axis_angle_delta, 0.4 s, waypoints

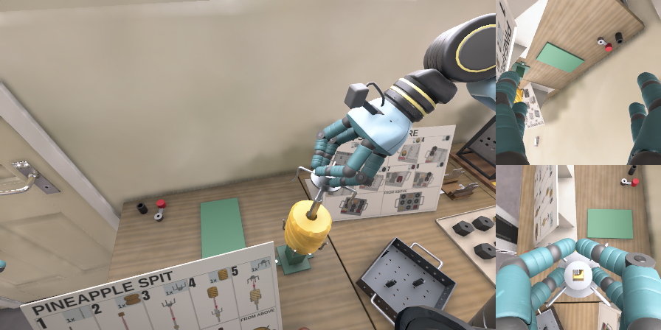R 335 -198 421, 1 59 -81, 100 -1 1, 0, tips 19 -10 127, 19 5 126, -19 20 131, -19 -20 130. L 348 365 364, 32 -47 -82, 83 56 0, 112, tips 18 66 131, 19 -66 131, -19 -66 131, -19 66 131. Base. Head -13 47. Camera 130 -17 689, 67 -15 -73, -22 -98 0

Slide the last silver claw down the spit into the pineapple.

right position: -0.4 0.1 -0.6; rotation: 0.07 0.24 0.97 1.0; gripper: 0.5; thumb: 0.0 -0.5 0.2; index: 0.0 0.6 0.2; middle: 0.0 -0.9 -0.3; ring: 0.0 0.9 -0.3
left position: 0.0 0.0 0.1; gripper: 11.2; thumb: 0.0 0.1 0.1; index: 0.0 -0.1 0.0; middle: 0.0 0.0 0.0; ring: 0.0 0.0 0.0
base: 0.1 0.0 0.0
